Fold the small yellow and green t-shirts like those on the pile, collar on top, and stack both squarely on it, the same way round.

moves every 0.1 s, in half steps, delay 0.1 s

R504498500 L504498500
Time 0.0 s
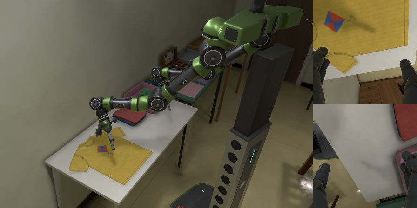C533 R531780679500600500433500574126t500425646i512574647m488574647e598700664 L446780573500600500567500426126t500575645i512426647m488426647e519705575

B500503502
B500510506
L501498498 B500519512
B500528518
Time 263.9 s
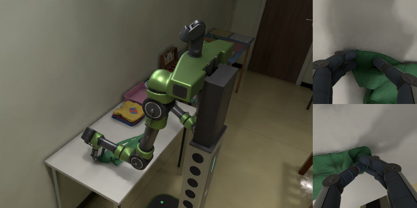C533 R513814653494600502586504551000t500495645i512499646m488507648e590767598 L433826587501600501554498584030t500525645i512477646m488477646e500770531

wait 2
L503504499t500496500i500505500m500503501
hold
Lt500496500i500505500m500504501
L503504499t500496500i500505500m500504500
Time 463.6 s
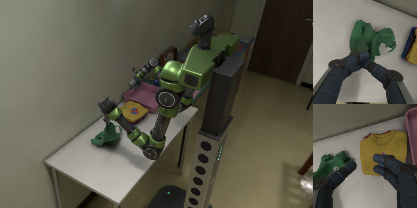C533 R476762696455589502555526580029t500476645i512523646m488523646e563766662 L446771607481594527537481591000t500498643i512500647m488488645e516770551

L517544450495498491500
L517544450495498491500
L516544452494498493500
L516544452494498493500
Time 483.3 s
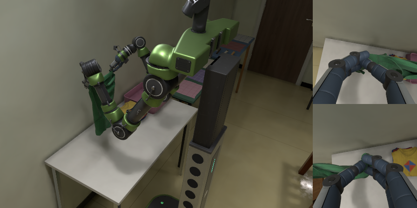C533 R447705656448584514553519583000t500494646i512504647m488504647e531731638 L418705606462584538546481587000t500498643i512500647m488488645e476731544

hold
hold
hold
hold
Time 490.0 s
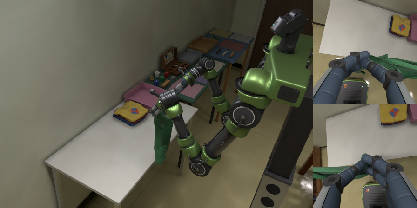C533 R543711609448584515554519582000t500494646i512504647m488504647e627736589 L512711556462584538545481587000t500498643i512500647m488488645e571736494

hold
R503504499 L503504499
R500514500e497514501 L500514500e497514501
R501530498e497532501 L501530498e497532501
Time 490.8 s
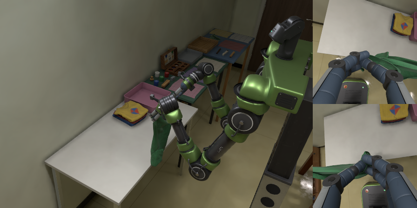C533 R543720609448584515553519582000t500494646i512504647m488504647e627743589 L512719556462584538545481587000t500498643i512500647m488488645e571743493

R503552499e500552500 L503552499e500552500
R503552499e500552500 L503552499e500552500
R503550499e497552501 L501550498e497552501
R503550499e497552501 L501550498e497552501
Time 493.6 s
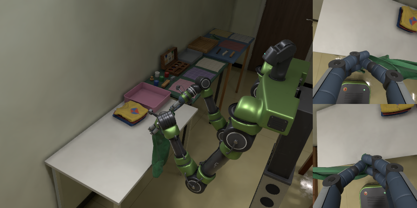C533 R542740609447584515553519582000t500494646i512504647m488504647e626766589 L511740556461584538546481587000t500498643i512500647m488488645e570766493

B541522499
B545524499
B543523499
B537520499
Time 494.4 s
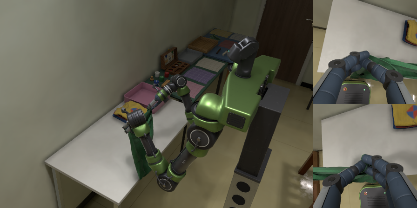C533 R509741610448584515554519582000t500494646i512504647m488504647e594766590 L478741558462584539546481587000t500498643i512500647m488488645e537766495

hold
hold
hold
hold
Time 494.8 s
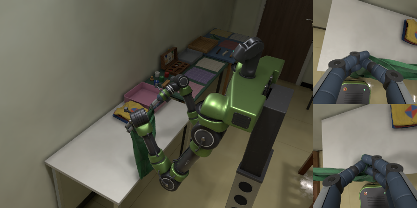C533 R511741610448584515554519582000t500494646i512504647m488504647e594766590 L480740558462584539546481587000t500498643i512500647m488488645e538766495

hold
hold
hold
hold
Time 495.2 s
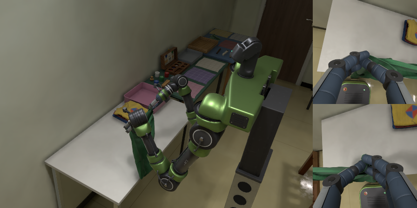C533 R510741610448584515554519582000t500494646i512504647m488504647e594766590 L479741558462584539546481587000t500498643i512500647m488488645e538766495

hold
hold
hold
hold
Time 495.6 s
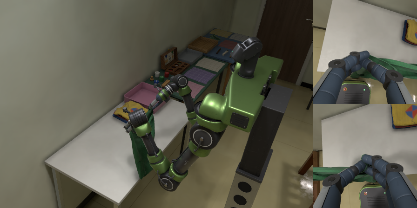C533 R510741610448584515554519582000t500494646i512504647m488504647e594766590 L479741558462584539546481587000t500498643i512500647m488488645e538766495

hold
hold
R501504498 L501504498
R498510499499500497500 L498510499499500497500
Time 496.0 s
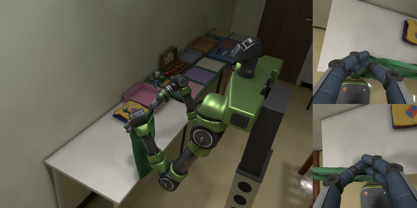C533 R510741610448584515554519582000t500494646i512504647m488504647e594766590 L479741558462584539546481587000t500498643i512500647m488488645e538766495

R496520500497500496500 L496520500497500496500
R494528499496500494500 L494528499496500494500
R491536500496500494500 L491536500496500494500
R489540499496500494500 L489542499496500494500
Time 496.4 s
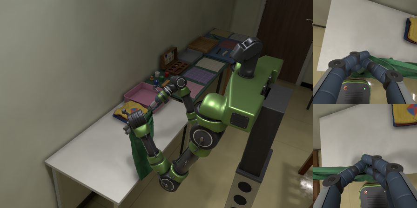C533 R509744610450585514554519582000t500494646i512504647m488504647e595766590 L478744558464585537545481587000t500498643i512500647m488488645e538766495

R489544499494500493500 L487544500495500491500
R489546499495500491500 L487546500495500491500
R488546501495500491500 L487544500495500491500
R487546500495500491500 L487546499494500493500
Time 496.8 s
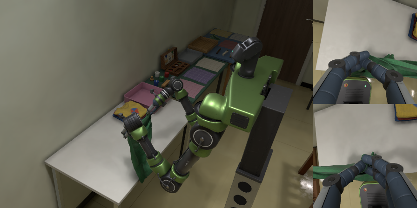C533 R507752610454588511555519581000t500494646i512504647m488504647e596767589 L476752558468588535545481588000t500498643i512500647m488488645e539767493

R487546500495500491500 L487546499494500493500
R487544500495500491500 L489546499495500491500
R488544501494500493500 L488546501495500491500
R488544501494500493500 L488544501495498491500
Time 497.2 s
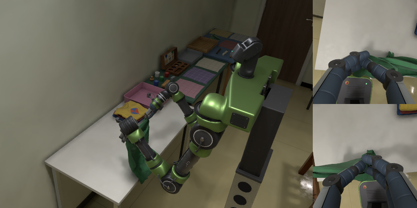C533 R505760611459591508556518581000t500494646i512504647m488504647e596767588 L474760558473591532544482588000t500498643i512500647m488488645e540767493

R489542499496500494500 L488542501496498494500
R489538499496500494500 L491536500496500494500
R494530499498500495500 L494530499
R496520500497500496500 L496522500497500496500
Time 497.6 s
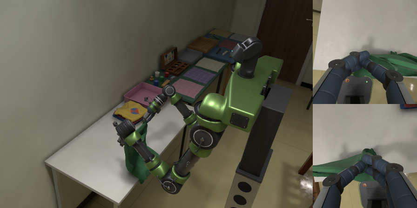C533 R503767611462592506557518580000t500494646i512504647m488504647e597767588 L472767559476592530543482589000t500498643i512500647m488488645e541767492

R498510499
hold
hold
R503500499 L501498498
hold
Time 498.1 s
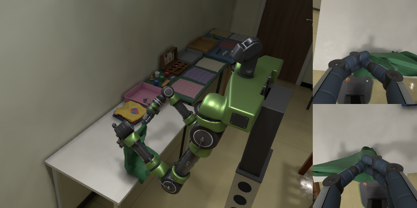C533 R502770611463593505557518580000t500494646i512504647m488504647e597767588 L471770559477593529542482589000t500498643i512500647m488488645e541767492

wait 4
B501500500
B506500500
B515500500
B525499500
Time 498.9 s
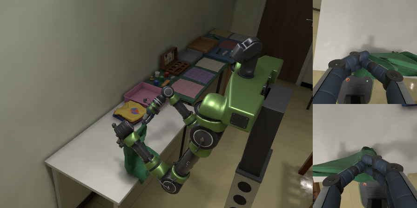C533 R502769611463593505557518580000t500494646i512504647m488504647e596767588 L471769559477593529542482589000t500498643i512500647m488488645e540767493

B533499500
B541499500
B547499501
B551499501
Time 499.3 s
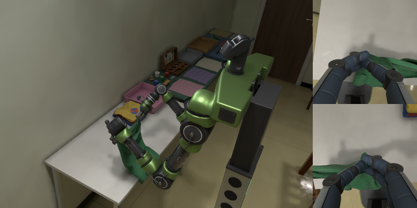C533 R490770618463593505557518580000t500494646i512504647m488504647e584767595 L459769566477593529542482589000t500498643i512500647m488488645e528767500

B553499500
B553499500
B551499500
B548499500
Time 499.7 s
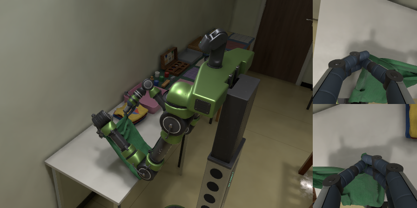C533 R469770631464593505557518580000t500494646i512504647m488504647e564767607 L438770578477593529542482589000t500498643i512500647m488488645e508767512

B543499500
B537500501
B529500501
B519500500
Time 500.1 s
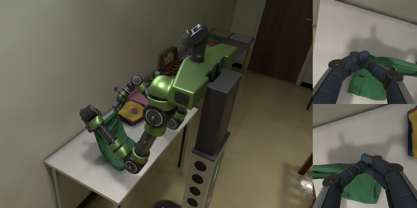C533 R452770641464593505557518580000t500494646i512504647m488504647e548767617 L422770588477593529542482589000t500498643i512500647m488488645e492767522

B509500500
hold
hold
hold
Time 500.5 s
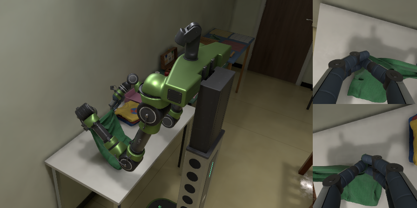C533 R448770643464593505557518580000t500494646i512504647m488504647e543767620 L417770591477593529542482589000t500498643i512500647m488488645e487767525

hold
L496502503
hold
hold
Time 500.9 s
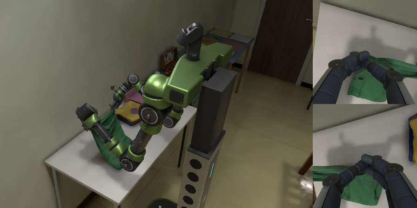C533 R448770643464593505557518580000t500494646i512504647m488504647e543767620 L417770591477593529542482589000t500498643i512500647m488488645e487767525

hold
hold
hold
hold
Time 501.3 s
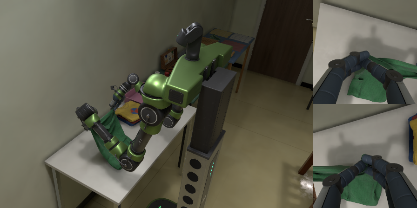C533 R448770643463593505557518580000t500494646i512504647m488504647e543767620 L417769591477593529542482589000t500498643i512500647m488488645e487767525

hold
hold
hold
R501502503 L501502503
R501508507501500498500 L501510507498500499500
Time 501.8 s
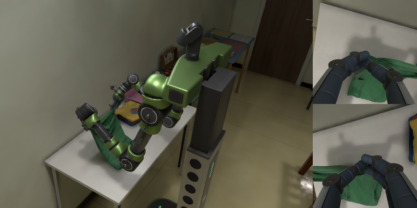C533 R448770643463593505557518580000t500494646i512504647m488504647e543767620 L417770591477593529542482589000t500498643i512500647m488488645e487767525

R500518515 L500518515499500497500
R496524522500500496500 L498524523497500496500
R494532528500500496500 L496532527498500495500
R495536531501498494500 L495536531
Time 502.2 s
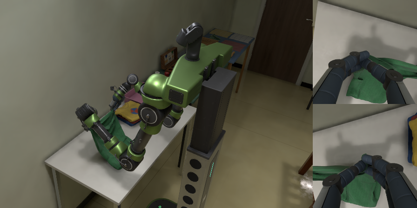C533 R448772645465593505557517580000t500494646i512504647m488504647e543767621 L417772593478593528542483589000t500498643i512500647m488488645e487767525

R494540532501498494500 L494540532498500495500
R494542532501498494500 L494542532
R495544531501500494500 L495542531498500495500
R493544530501500494500 L495544529496500494500
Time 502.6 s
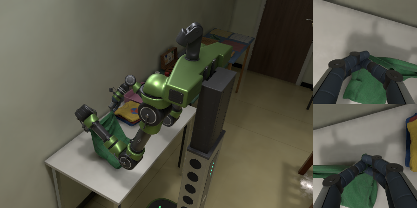C533 R446779651468595505557515581000t500494646i512504647m488504647e541766623 L416779598481594527541483589000t500498643i512500647m488488645e486766527

R494542528501500494500 L495544529
R494544528501498494500 L494544528497502496500
R494546526501498494500 L494546528497500496500
R494546526499498493500 L493546525498500495500
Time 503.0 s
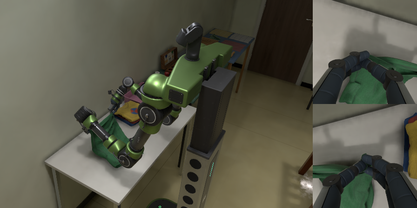C533 R445787656472596505557513581000t500494646i512504647m488504647e540766624 L415787603484595525541483590000t500498643i512500647m488488645e485766529

R493546523501500494500 L493548523498500495500
R493546523501500494500 L493548523498500495500
R493548523501500494500 L494548522497500496500
R494548522501498494500 L494548522497500496500
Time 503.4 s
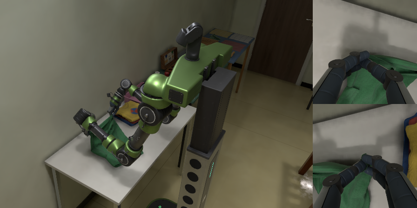C533 R444795660476597505557510582000t500494646i512504647m488504647e538764626 L413795608487596524540483590000t500498643i512500647m488488645e483765531

R493548521501498494500 L493548519497500496500
R493548519501498494500 L493548519498500495500
R493550519501500494500 L493548519498500495500
R493550519501500494500 L493550519498500495500
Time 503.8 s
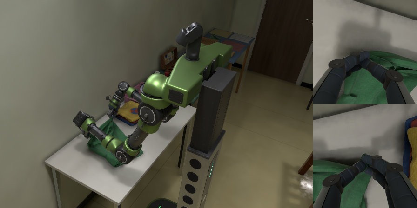C533 R442803664480598504556508582000t500494646i512504647m488504647e535763629 L412803611490597522540484590000t500498643i512500647m488488645e481763534

R494550517501498494500 L494550517497500496500
R495548515501498494500 L492548516497500496500
R494546513 L494546513497500496500
R495540511500500496500 L495540511497500496500
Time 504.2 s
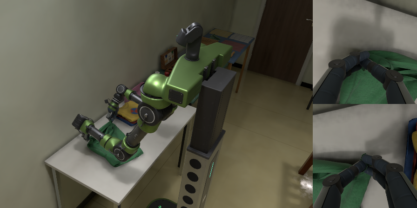C533 R441812667484599504556506583000t500494646i512504647m488504647e532761631 L411812615493598520540484590000t500498643i512500647m488488645e478762536

R497532507 L497532507
R497524505499500497500 L497524505499500497500
L499514502
hold
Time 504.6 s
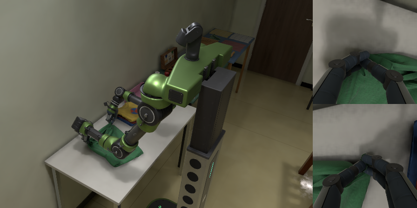C533 R440819669486599504556505583000t500494646i512504647m488504647e530760633 L410819616495598519539484591000t500498643i512500647m488488645e475760538

R503500499
hold
L503498499
hold
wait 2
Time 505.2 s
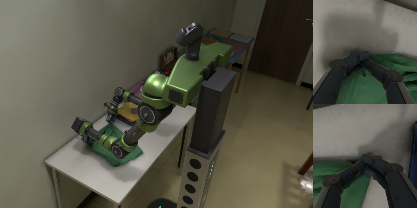C533 R440819669486599504556505583000t500494646i512504647m488504647e530760633 L410819617495598519539484591000t500498643i512500647m488488645e475760539

R501498498
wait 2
R501498498t500521488i500483491m500483491 Lt500486491i500515492m500511496
Rt500506495i500497496m500497496 Lt500501498i500500497m500502499
Rt500489499i500515500m500514500 Lt500514501i500486500m500492501
Rt500482500i500514499m500514499 Lt500519502i500479501m500489502
Rt500481501i500519500m500519500 Lt500519503i500483501m500489502
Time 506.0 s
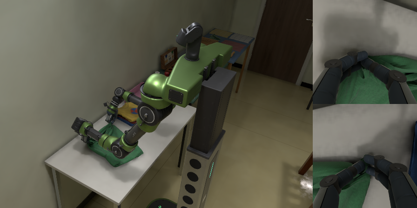C533 R440819669486599504556505583003t500489644i512510646m488510646e529760633 L410819617495598519539484591000t500505643i512493646m488485645e475760539

Rt500490501i500511500m500511500 Lt500515501i500488500m500494501
Ri500506500m500506500
Ri500501500m500501500
Rt500501500
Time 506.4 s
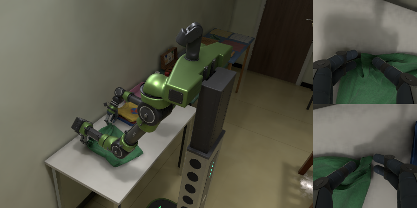C533 R440819669486599504556505583031t500475645i512523646m488523646e529760633 L410819617495598519539484591028t500523645i512478646m488477647e475760539

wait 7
R501488498 L501490498
R503476499 L500480496499498502500
R504460500 L499464493
R506446501500502500500 L500452491497498501500
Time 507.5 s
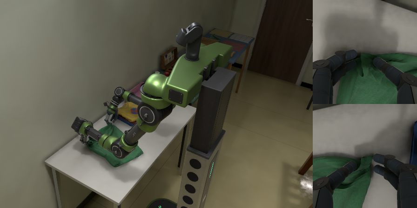C533 R440818669486599504556505583030t500476645i512523646m488523646e530760633 L409818617495598519539484591030t500524645i512477646m488477647e475760539

R510432502 L501440487497496501500
R513424506500504500500 L501438483496494503500
R519420511500506500500 L506452472496492500500
R527424513500506500500 L516470461496490500500
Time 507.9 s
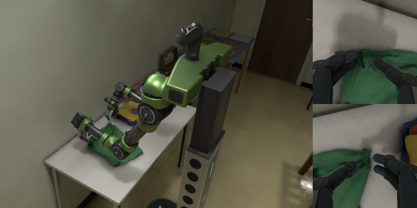C533 R441808670486599504557505582030t500476645i512523646m488523646e530760633 L409810615494598517537486592030t500524645i512477646m488477647e476761538

R531436514502506501500 L529486447495488497500
R533452513501504503500 L542494438495488497500
R533464513503504504500 L551500433495488497500
R533472513503504504500 L555502433495488496500
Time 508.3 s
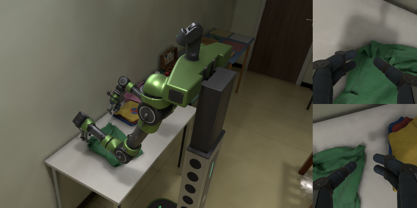C533 R446797672485599505560505580030t500476645i512523646m488523646e533761633 L413806607493599514531488594030t500524645i512477646m488477647e481764533

R532478513503504504500 L557504434495488496500
R532480513503504504500 L558504437495490496500
R532482513503502504500 L559504439495490496500
R533482513505502504500 L563504441495490496500
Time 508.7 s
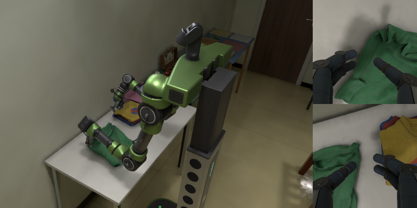C533 R451793675483598507561505579030t500476645i512523646m488523646e536762632 L422807596495599511524490596030t500524645i512477646m488477647e492768525

R533480513504502506500 L565504442495490496500
R536478512504504506500 L566506443495490496500
R536476512504504506500 L569506446495490496500
R538472513504504506500 L570508449498490495500
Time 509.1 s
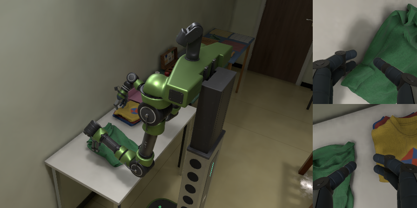C533 R456790677480598509562505578030t500476645i512523646m488523646e540764632 L433807586496600509519492598030t500524645i512477646m488477647e503771518

R539468516504504506500 L570512453497490496500
R542466515506504507500 L571518456497490496500
R543464516506504507500 L572524459497490496500
R543464516507504508500 L570530460497490496500
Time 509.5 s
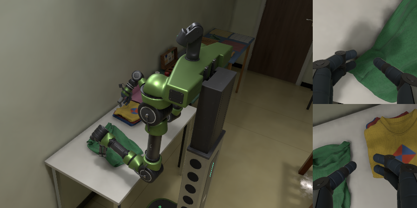C533 R463785680477597512564506577030t500476645i512523646m488523646e544765631 L444809578498600507513493599030t500524645i512477646m488477647e514771510

R540466514506504507500 L563532463497492496500
R536470512506502507500 L555530468499494497500
R529474509504502506500 L542524476499494497500
R522482506504502506500 L533518482
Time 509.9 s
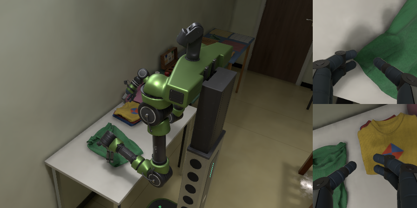C533 R469779683473595516565506575030t500476645i512523646m488523646e547766630 L455815572500600506507495600030t500524645i512477646m488477647e525770503

R514488504 L520510490
R506494501
hold
L501500498
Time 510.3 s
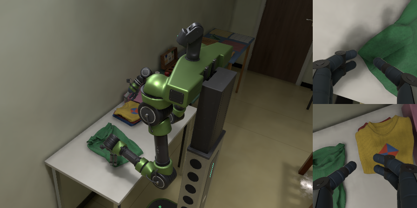C533 R472777684470594517566507575030t500476645i512523646m488523646e549767629 L460817570500600505506495600030t500524645i512477646m488477647e529769500

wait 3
L501504498
L503510499
L503518499
L503526499
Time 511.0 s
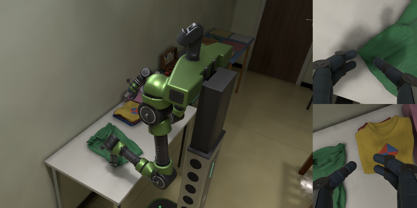C533 R472777684470594517566507575030t500476645i512523646m488523646e549767629 L460818570500600505506495600030t500524645i512477646m488477647e529769500

L503530499
L503532499
L503526499
L503520499
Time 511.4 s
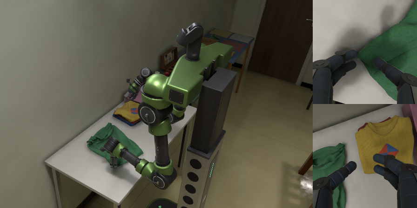C533 R472777684470594517566507575030t500476645i512523646m488523646e549767629 L460822570500600505506495600030t500524645i512477646m488477647e529769499

hold
hold
hold
L501500498
